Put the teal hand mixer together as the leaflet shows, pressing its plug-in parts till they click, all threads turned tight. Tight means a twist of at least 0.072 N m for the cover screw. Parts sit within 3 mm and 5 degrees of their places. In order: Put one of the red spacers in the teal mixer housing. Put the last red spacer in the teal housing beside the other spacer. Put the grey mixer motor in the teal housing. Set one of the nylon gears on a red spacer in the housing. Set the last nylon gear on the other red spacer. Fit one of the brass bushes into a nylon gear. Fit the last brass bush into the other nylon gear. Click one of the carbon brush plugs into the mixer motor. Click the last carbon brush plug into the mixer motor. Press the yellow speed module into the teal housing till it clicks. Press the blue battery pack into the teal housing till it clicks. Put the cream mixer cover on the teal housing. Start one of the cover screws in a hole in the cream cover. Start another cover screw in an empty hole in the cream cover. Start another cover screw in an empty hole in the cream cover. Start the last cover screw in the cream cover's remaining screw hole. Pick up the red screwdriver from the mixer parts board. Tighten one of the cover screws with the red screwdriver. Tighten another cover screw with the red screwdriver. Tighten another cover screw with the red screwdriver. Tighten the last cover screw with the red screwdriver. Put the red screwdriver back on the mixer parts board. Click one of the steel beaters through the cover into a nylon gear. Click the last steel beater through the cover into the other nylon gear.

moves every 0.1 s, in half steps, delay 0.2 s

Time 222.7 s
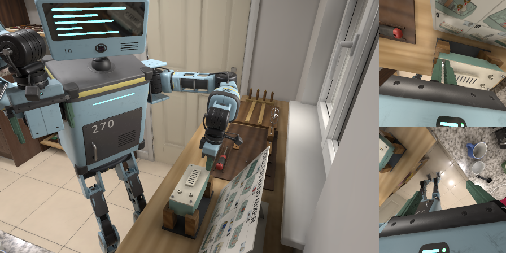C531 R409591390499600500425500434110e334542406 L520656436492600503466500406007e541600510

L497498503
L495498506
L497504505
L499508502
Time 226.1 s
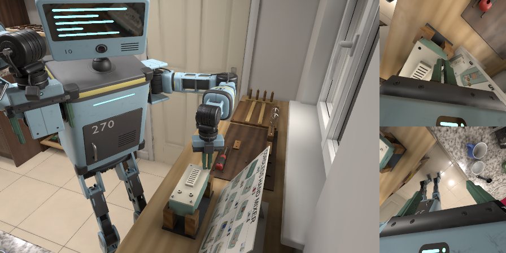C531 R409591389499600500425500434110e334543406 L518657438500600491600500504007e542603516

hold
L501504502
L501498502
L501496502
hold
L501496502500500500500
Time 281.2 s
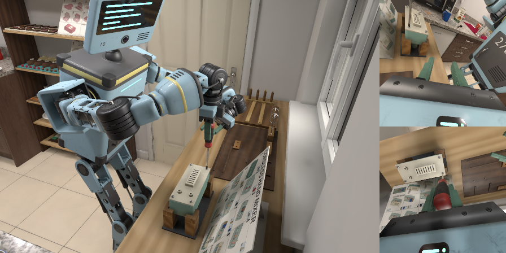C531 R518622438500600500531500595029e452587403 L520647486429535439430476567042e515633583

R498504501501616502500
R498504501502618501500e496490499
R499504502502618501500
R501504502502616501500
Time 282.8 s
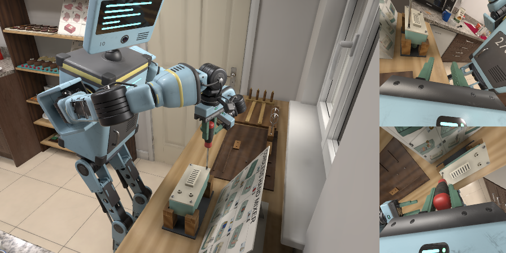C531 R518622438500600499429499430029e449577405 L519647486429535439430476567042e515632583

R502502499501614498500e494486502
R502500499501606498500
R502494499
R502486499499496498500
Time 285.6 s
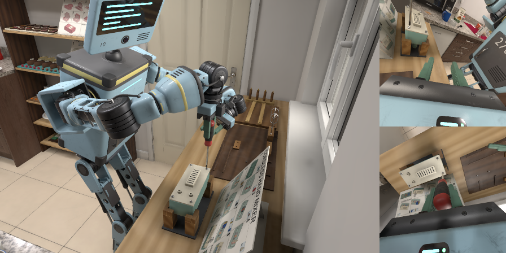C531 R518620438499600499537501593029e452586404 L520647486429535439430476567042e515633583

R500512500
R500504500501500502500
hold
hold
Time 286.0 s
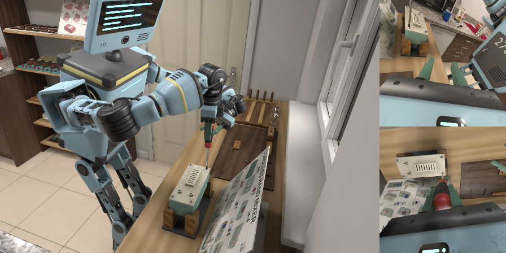C531 R518622438500600499519501598029e452588403 L520647486429535439430476567042e515633583

R500504500500548500500e498494501
R500504500500598500500
R500504500502616501500
R500504500502616501500e496492499
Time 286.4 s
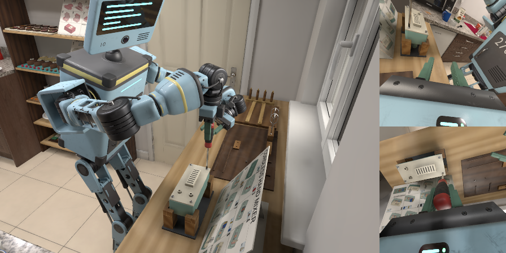C531 R518622438500600499542501591029e452587403 L520647486429535439430476567042e515633583

R498504501502616501500
R498504501502616501500
R501504502502616501500e498492501
R501504502502616501500
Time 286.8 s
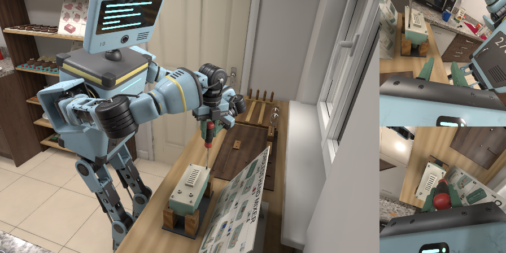C531 R518622437500600500593500536029e451585403 L520647486429535439430476567042e515632583

R501504502502616501500
R501504502502616501500e496490499
R501504502502616499500
R501502504502616499500
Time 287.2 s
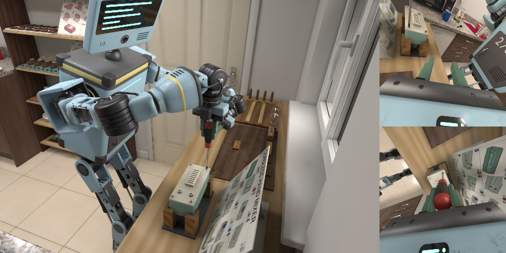C531 R518622437500600500588500452029e451584404 L519647486429535439430476567042e515632583

R501502504504616499500e496490499
R502502501504616499500
R502502501504616499500e494486500
R502502501502616499500
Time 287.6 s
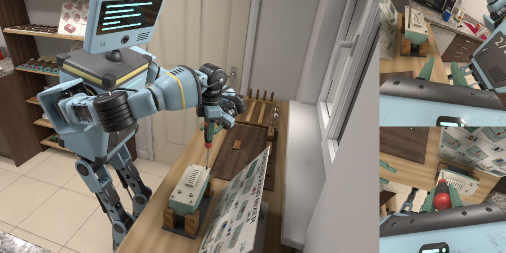C531 R518622438500600500508500400029e450581404 L520647486429535439430476567042e515633583

R502502501501616498500
R502502501501616498500e492486500
R502502501501616498500
R504502501501616498500e495484504
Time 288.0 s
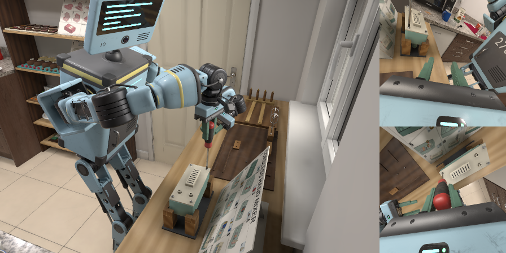C531 R518622438500600500429499430029e449579404 L520647486429535439430476567042e515633583

R504502499501616498500
R502500499501606498500
R502494499e494486502
R502486499499496498500
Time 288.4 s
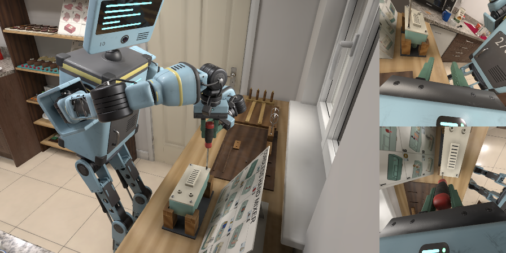C531 R518622438499600500400499499029e449575405 L519647486429535439430476567042e515633583

R502486499499440498500
R500492500499404498500
R500500500499390498500e503512495
R500500500498386501500
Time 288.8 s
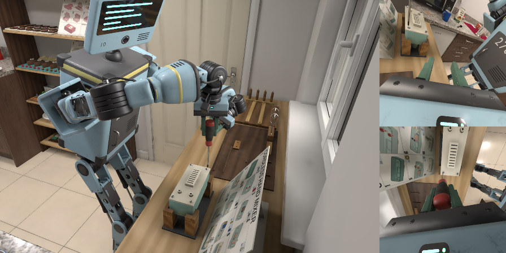C531 R518620438500600500400500504029e448574406 L520647486429535439430476567042e515633583

R500498500498386501500
R499502502500388500500e503516495
R500500500500388500500
R500500500498386501500e504508501
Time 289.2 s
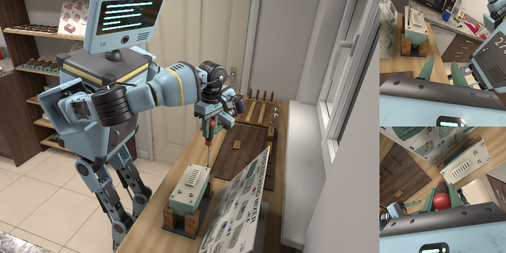C531 R518620438501600500439501421029e449578405 L520647486429535439430476567042e515633583

R500502500498388501500
R498500501500388500500
R499500498500388500500e501510498
R499500498499386498500
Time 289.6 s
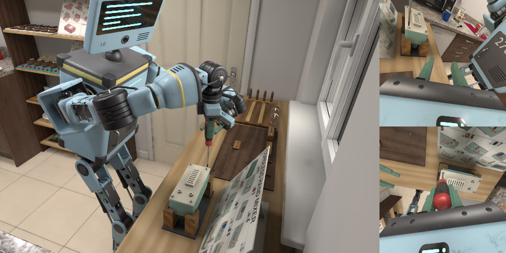C531 R518620438500600501519501402029e450580404 L520647486429535439430476567042e515633583

R500500500498386499500
R500500500498386499500e504508501
R500500500500388500500
R500500500500388500500
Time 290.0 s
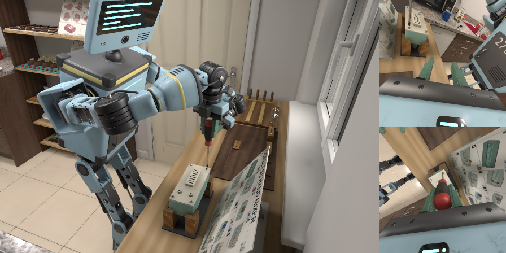C531 R518620438500600500587500451029e451583404 L520647486429535439430476567042e515633583

R500502500498386501500e504510501
R500498500498386499500
R500498500499388498500e502506499
R500500500500386500500
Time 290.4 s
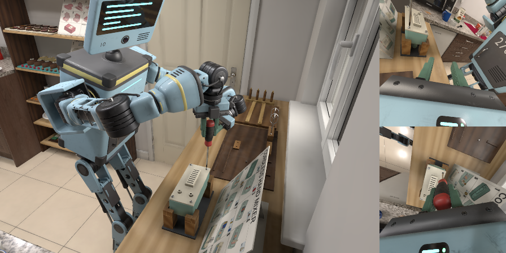C531 R518620438499600500594501533029e452585404 L520647486429535439430476567042e515633583

R500500500500386500500e500502500
R500504500500394500500
R500508500499434498500
R500516500
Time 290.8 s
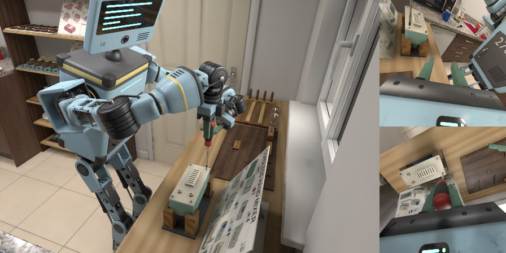C531 R518620438499600500537500593029e452586404 L520647486429535439430476567042e515633583

R500512500500496500500
R500504500
hold
hold
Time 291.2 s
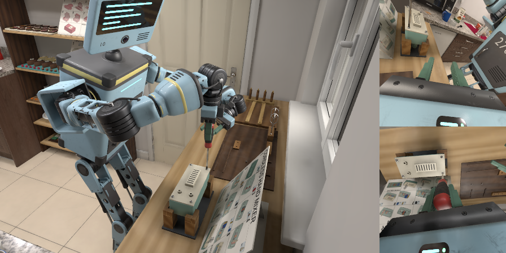C531 R518622438500600500518500598029e452588403 L520647486429535439430476567042e515633583

R500504500501546502500
R500504500501592502500
R498504501501610502500e498492501
R498504501501610502500
R498504501501610502500
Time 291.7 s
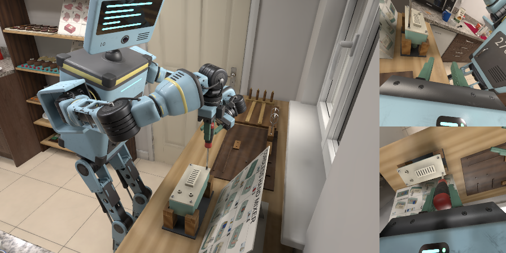C531 R518622437500600500549500587029e452588403 L520647486429535439430476567042e515633583

R498504501502612501500e498494499
R501504502502612501500
R501504502502610501500e496492499
R501504502502610501500
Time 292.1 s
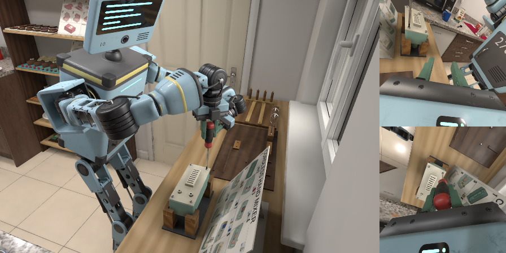C531 R518622437500600499594500533029e451586403 L520647486429535439430476567042e515633583

R501504502502602501500e496490499
R501504502502566499500
hold
hold
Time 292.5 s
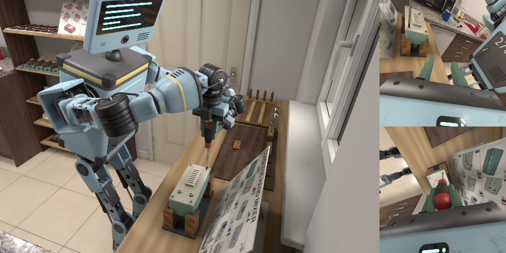C531 R518622437500600500585500447029e451584403 L519647486429535439430476567042e515633583

R501504502502502499500
hold
hold
R500504500502548501500
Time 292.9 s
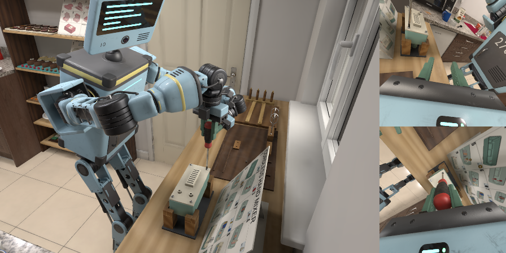C531 R518622438500600500578500438029e450583403 L519647486429535439430476567042e515633583

R500502500502590501500
R500502500502566499500
R500502500502524499500
hold
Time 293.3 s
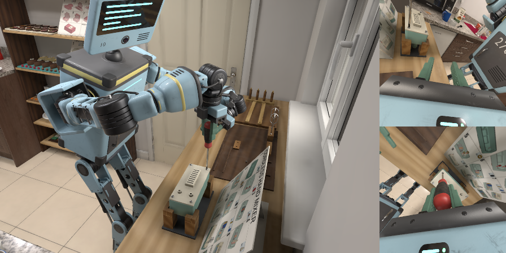C531 R518622438500600500561500421029e450583403 L520647486429535439430476567042e515633583

hold
R501502502502548499500e496488501
R501502502502590499500
R501502502502566499500
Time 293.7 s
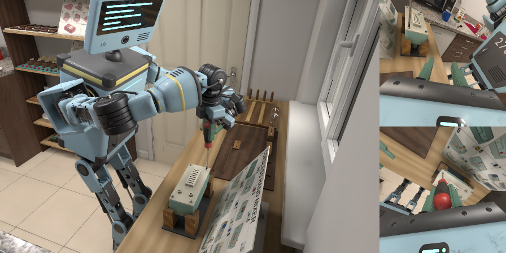C531 R518622437500600500545500411029e450583403 L520647486429535439430476567042e515633583

R502502501502524499500
hold
hold
R500502500502530499500
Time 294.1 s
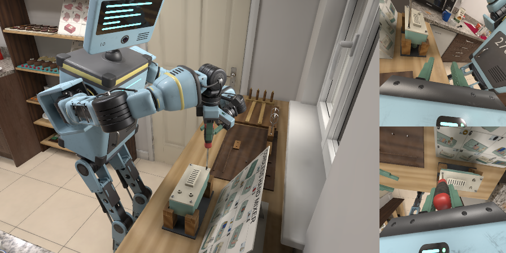C531 R517622438500600500503500400029e450581404 L519647486429535439430476567042e515633583

R500502500502556499500
R500502500502542499500
hold
hold
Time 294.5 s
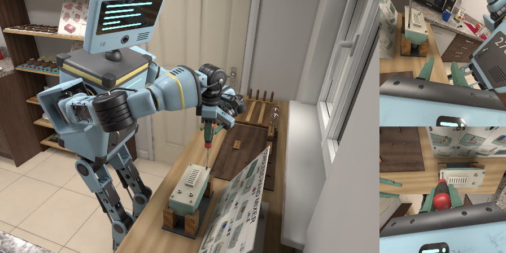C531 R518622437500600500481500402029e450581404 L520647486429535439430476567042e515633583

hold
R502502501500490500500
R502498501500480500500
R500484500502484499500
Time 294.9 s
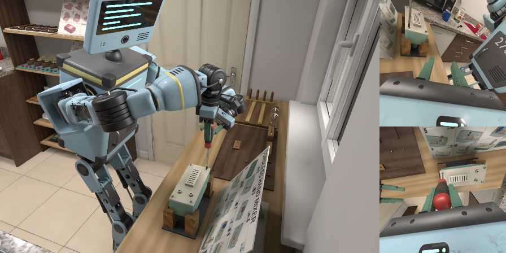C531 R518622437500600500475500403029e449581404 L520647486429535439430476567042e515633583

R499470498501486498500e494484502
R497472490499454498500e494488500
R492486481498416501500e494502494
R487496464498400501500e486512481
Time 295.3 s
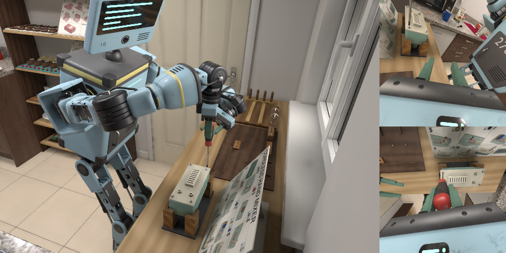C531 R518620438500600501485501401029e449580404 L520647486429535439430476567042e515633583

R482500449500398500500e477514473
R476500436500398500500e469516468
R475500430498400501500e467516468
R474502428498402501500e468514470
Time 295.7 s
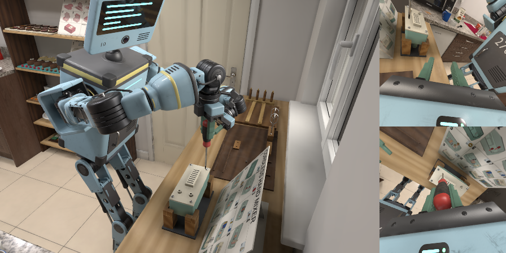C531 R516617432500600500545500411029e446581400 L520647486429535439430476567042e515633583

R474498428498404501500e462510472
R474500428500406500500e465514473
R475502430500406500500e468514476
R478500436498404499500e471510480
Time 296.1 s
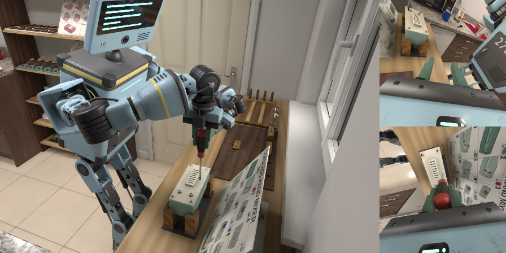C531 R510617415500600500596500474029e439584393 L520647486429535439430476567042e515633583

R481496443498404499500e474506485
R482502455498402501500e479508487
R488498468500398500500e481492493
R494502479500416500500e491490497
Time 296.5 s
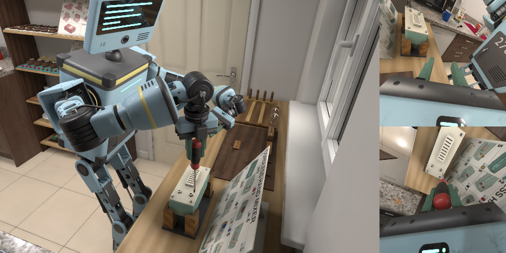C531 R505617400500600500590500544029e433587389 L520647486429535439430475567042e515633583

R498498492500456500500
R500500500
hold
hold
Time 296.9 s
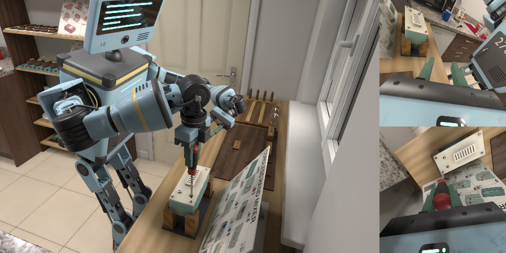C531 R503617396499600500552500585029e430586388 L520647486429535439430476567042e515633583

R500510500
R498520501
R498524501500498500500
R500520500
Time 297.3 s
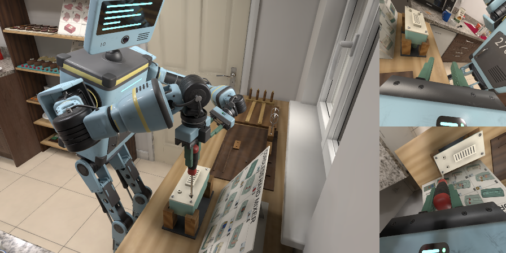C531 R503618396499600500552500585029e430586388 L520647486429535439430476567042e515633583

R500510500
hold
hold
hold
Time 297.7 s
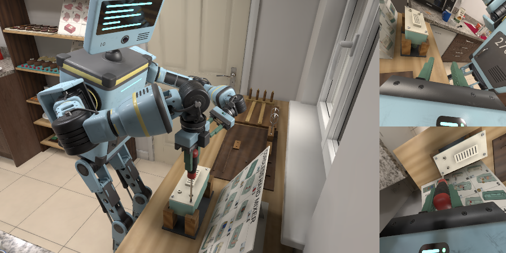C531 R503621396500600500551500586029e430588387 L519647486429535439430476567042e515633583

R500508500500550500500
R498508501500598500500e498498499
R499508498502614499500e496492499
R499506498502616501500e494494500
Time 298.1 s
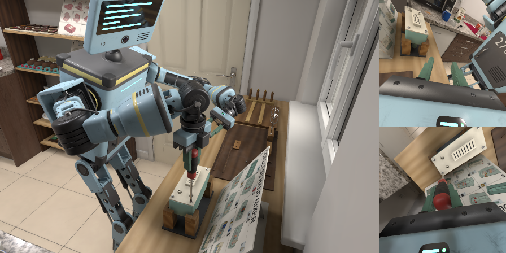C531 R503621396500600499571501571029e430588387 L519647486429535439430476567042e515633583

R500506500502616501500
R501506502502618501500
R501506502502618499500e496494499
R501506502502618499500
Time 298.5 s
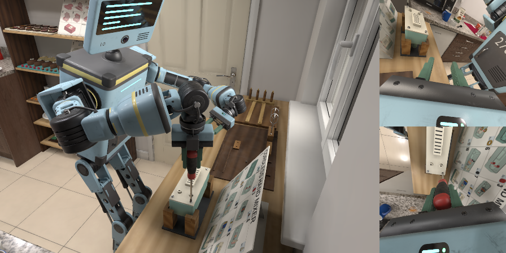C531 R503621396500600500600500492029e429586387 L519647486429535439430476567042e515633583

R502506499502616499500
R502504499502616499500e498494501
R502504501502618499500
R502504501502616499500
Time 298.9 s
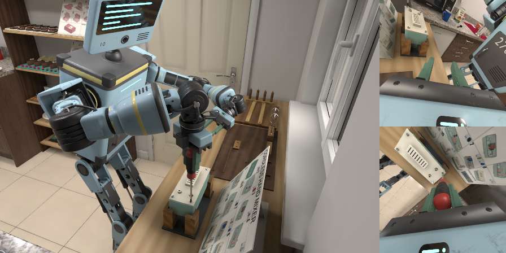C531 R502622396500600500557500418029e428585387 L519647486429535439430476567042e515633583

R502504501502616499500e498494501
R502504499501616498500
R502504499501618498500
R502504499501618498500e496494499
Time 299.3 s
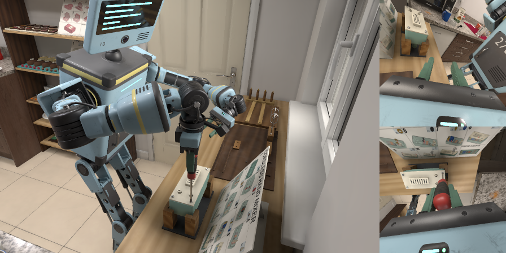C531 R503622396499600500484500401029e428584387 L519647486429535439430476567042e515633583

R504504499502618499500
R504504499500616500500e494492502
R502504499499616498500
R502504499499618498500
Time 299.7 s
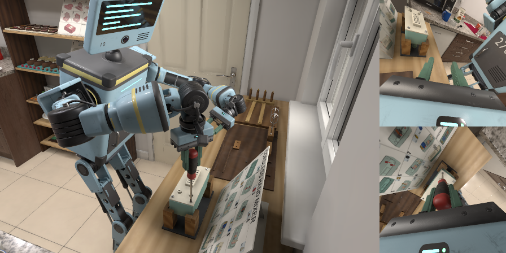C531 R503622396500600500409500459029e428583388 L519647486429535439430476567042e515633583

R501504498499616498500e494488502
R501502498500606500500
R501496498
R502488499498498499500
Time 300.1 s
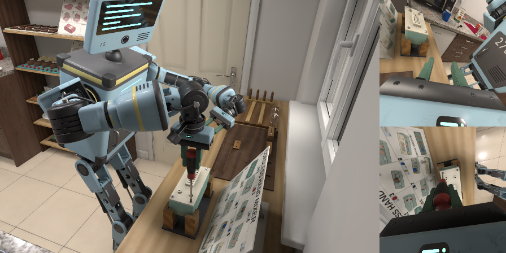C531 R503622396500600500409500542029e427581388 L519647486429535439430476567042e515633583

R502486499498442499500
R500494500500404500500
R500500500500390500500e499506498
R499500498500388500500
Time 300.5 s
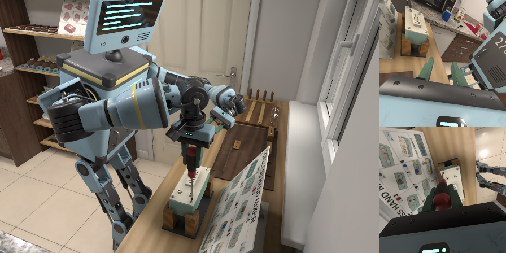C531 R503620396500600499404501529029e427580388 L520647486429535439430476567042e515633583

R500500500498388501500
R498502501498388501500e501508498
R500500500500386500500
R500500500500386500500
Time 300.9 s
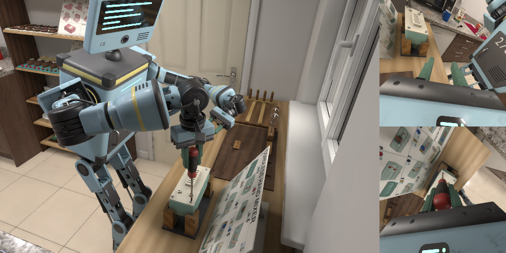C531 R503620396500600500415500447029e428582388 L520647486429535439430476567042e515632583

R500500500498386501500e502506499
R500500500498388501500
R501500502500388500500e500504500
R500500500500386500500
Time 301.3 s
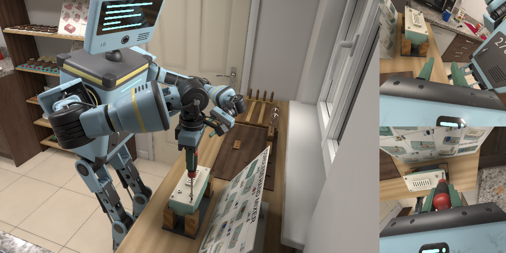C531 R503620396500600500484500401029e428584387 L520647486429535439430476567042e515633583

R500500500498386501500
R500502500498386501500e500504500
R500500500500386500500
R500498500500388500500
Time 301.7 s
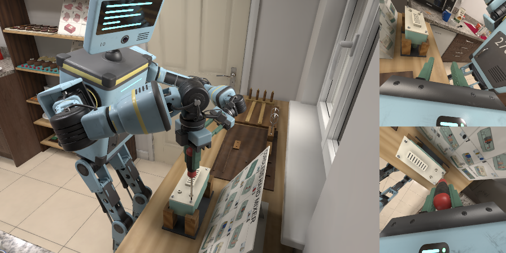C531 R503620396500600500564500424029e429585387 L520647486429535439430476567042e515633583

R500502500499388498500e499504498
R500500500499386498500
R500498500498386501500
R500498500498386501500e502502501
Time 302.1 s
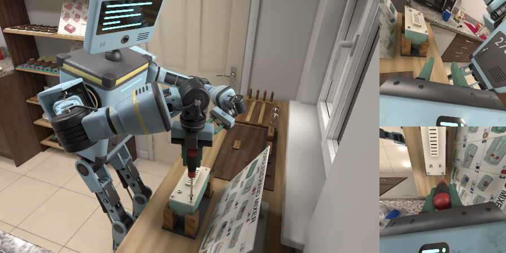C531 R503620396500600501600500498029e429586387 L520647486429535439430476567042e515633583

R500500500500388500500
R500502500500396500500
R500512500500434500500
R500514500
